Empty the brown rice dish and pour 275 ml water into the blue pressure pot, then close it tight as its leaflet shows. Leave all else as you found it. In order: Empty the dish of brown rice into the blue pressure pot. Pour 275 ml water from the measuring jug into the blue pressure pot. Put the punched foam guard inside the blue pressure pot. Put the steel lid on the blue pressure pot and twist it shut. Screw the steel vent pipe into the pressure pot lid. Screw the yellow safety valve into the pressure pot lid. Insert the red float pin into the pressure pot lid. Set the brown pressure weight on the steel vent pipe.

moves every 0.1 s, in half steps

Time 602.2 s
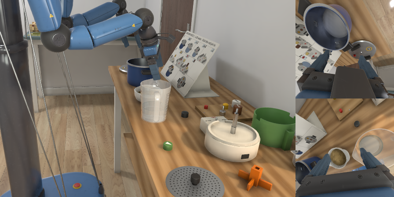C522 R516581522530593521487526404094e428540474 L485576626534592518426515566094e405542566

R500500500500500500496 L500500500500500500495
R501494494499500498500 L505500492494488499500
R505484485500502496488 L510500482483470496486
R508474471506524498500 L518500469471448495500
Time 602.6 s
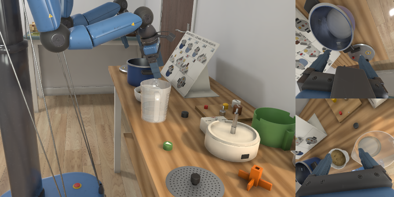C522 R516578520532592520484526405082e428541474 L486576623533593515417521551090e406542566

R509466459517554504489 L526500455461426494476
R511462450526580507500 L531500447455414496500
R509464447533596507492 L531500447454410498491
R509470442539604509500 L531500447454408503500
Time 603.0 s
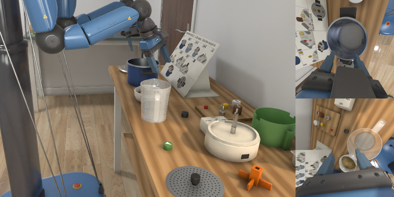C522 R518570509540590517431542440065e425541471 L493576612528596503406528482061e409542570

R508476441543604508492 L531498447456408504491
R505482440545602507500 L531498447458408508500
R501488438546602506491 L531500447457408511490
R501492438548600505500 L531500447459408514500
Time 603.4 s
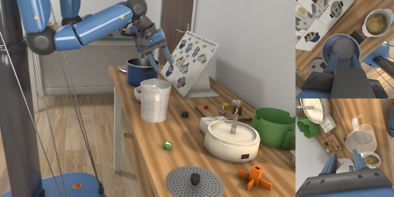C522 R519567495548587514413545522048e419542468 L499576600523597490441506419042e415542574

R500496436550600504492 L531498447461408517491
R498500437553598505500 L530498446461408520500
R498502437556598502492 L531498447463408524495
R498504437558596501500 L532500449465408527500
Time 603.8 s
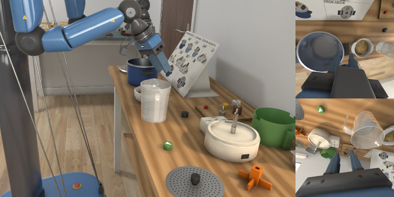C522 R519567481555583510456518588032e412542466 L506576588518596478508476403028e422542576

R498504437558596501500 L531502447467408530500
R498502437559594500500 L528506447466410533500
R497502436563592498500 L526510448469410536500
R497504436564592497500 L526514448471410540500
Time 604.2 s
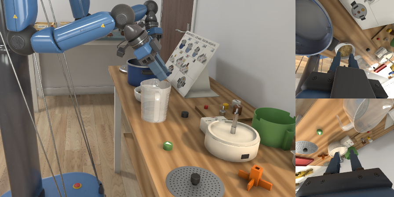C522 R518568467561579506525473593032e405542466 L512578576512593466573469440028e429541577

R495504437566590496500 L526516448472412541500
R496504438568588495500 L523520450474412545500
R498504437570588494500 L521524451476414548500
R497502436571586493500 L521528454478422547500
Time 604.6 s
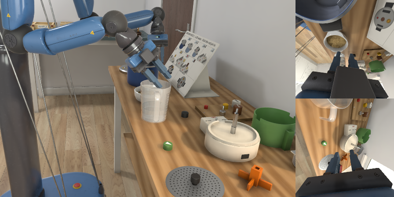C522 R517569453568573502568435534032e401542468 L517583565505589454600495503028e435540577

R495502437573584492500 L517532456479434542500
R496504438575582491500 L514536458482458531500
R498502437576582490500 L512538459483484518500
R497502436578580489500 L511540462484500508500
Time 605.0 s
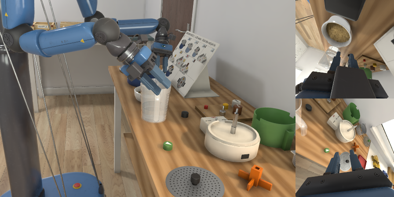C522 R516569439574567498558435451032e400541470 L520591556500582443595518527028e441539577

R497502436580578487500 L508542464484504505500
R496502438580576487500 L505538471486504504500
R496504438581572486500 L503530479490504504500
R498502444571562486500 L501518487494502502500
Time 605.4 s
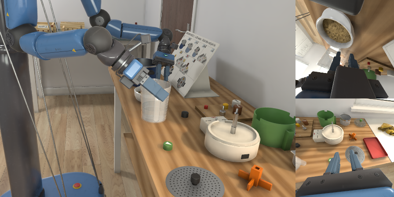C522 R516570425579561495510479403032e402542472 L522599550495577436595524522028e446537577

R497502457555548489500
R497500476535530495500
R499498491
R499500498502502499500
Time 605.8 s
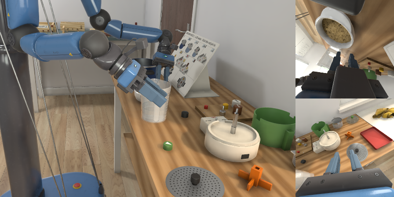C522 R515570421580559493491500400032e404542471 L521599549495576436595524522028e447536577

R500500500
hold
hold
L500502500
L500516500
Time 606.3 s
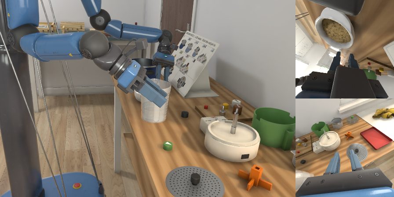C522 R515570421581559493491500400032e403542472 L521599549495576436595524522028e447536577

L501532502500502500500
L499548503
L500558504
L499556503503500501500
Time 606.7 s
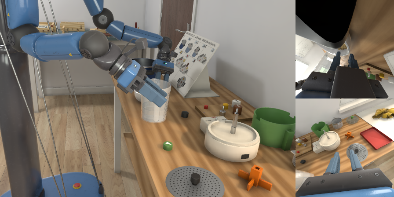C522 R515570421581559493491500400032e403542472 L521609550495576435595524521028e451535578

L501544502
L498524501
hold
hold
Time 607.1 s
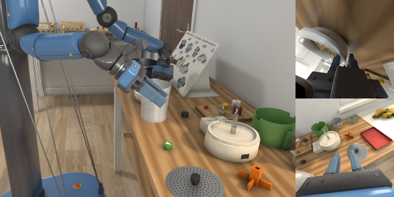C522 R515570421581559493491500400032e403542472 L521615550494577436595524521028e454533579

L499500498500500500472
hold
hold
hold
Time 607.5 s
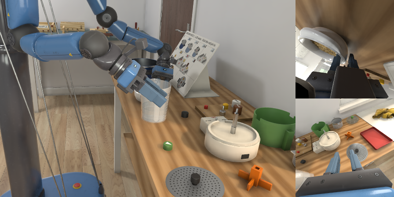C522 R515570421581559493491500400032e403542472 L521615550494577436595524521021e454533578

hold
L498498501
hold
hold
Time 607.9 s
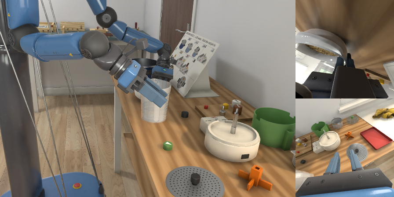C522 R515570421581559493491500400032e403542472 L521616550495577436595524521011e454533578

hold
hold
L500494500
hold
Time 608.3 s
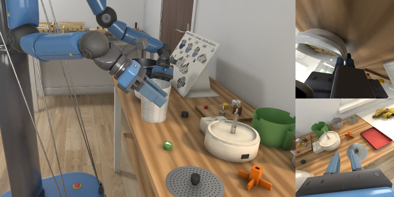C522 R515570421581559493491500400032e403542472 L521616550495577436595523521011e454533578

hold
L498496501
hold
hold
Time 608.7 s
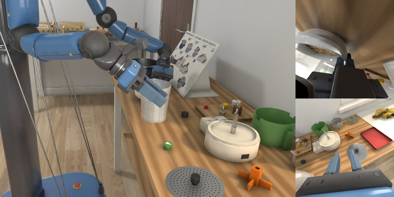C522 R515570421581559493491500400032e403542472 L522615550495577436595523521011e454533578

L498486501
L499472503
L503456517499502498500
L507438538500504493500
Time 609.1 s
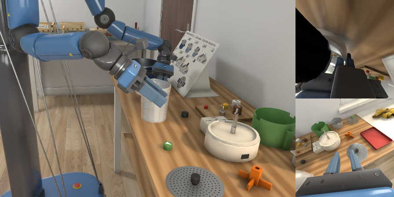C522 R515570421581559493491500400032e403542472 L522610552496577437595522520011e451535579

L510436557501506490500
L514442574500506486500
L515446583501508483500
L515448587502510485500
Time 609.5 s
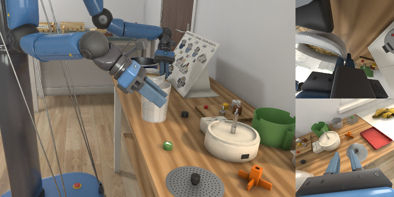C522 R515570420581559493491500400032e403542472 L525597566502578437598511516011e448535583

L519448585502510485500
L517448586504512483500
L516448585504510483500
L514448586504508483500
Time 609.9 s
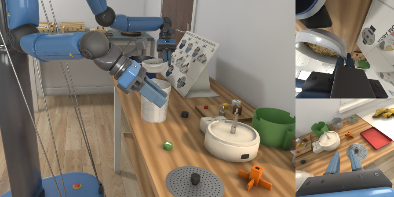C522 R515570420581559493491500400032e403542472 L529587584508578438599497510011e451533589

L517446586503510482500
L517448584501508483500
L514456571501508487500
L512464552501504490500
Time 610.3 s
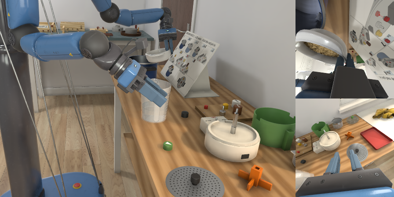C522 R515570421581559493491500400032e403542472 L533576603515578439599483503011e456529598

L507476529501502494500
L501488509
hold
hold
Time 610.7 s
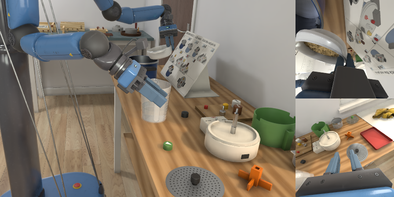C522 R515570421581559493491500400032e403542472 L534573606517578439598480502011e457528600

hold
L498498501499500503500
hold
hold
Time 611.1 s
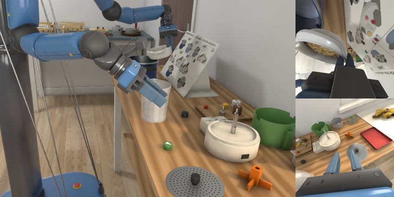C522 R515570421581559493491500400032e403542472 L534574606516577439598481502011e457528600

hold
hold
hold
hold
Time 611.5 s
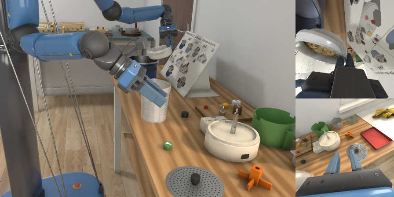C522 R515570421581559493491500400032e403542472 L534574606516578439598481502011e457528600

hold
hold
hold
hold
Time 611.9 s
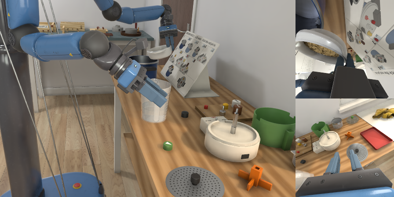C522 R515570421581559493491500400032e403542472 L534574606516578439598481502011e457528600

hold
hold
hold
hold
